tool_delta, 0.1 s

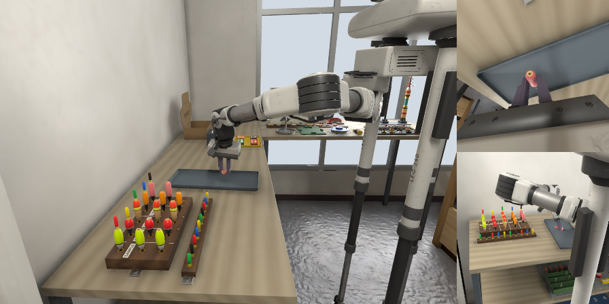R -21 386 924, -1 96 28, -97 -8 24, 17. Base. Camera 457, -1 32 95, 100 2 0

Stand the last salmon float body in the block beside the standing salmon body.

R528515485499519508495 B500500500
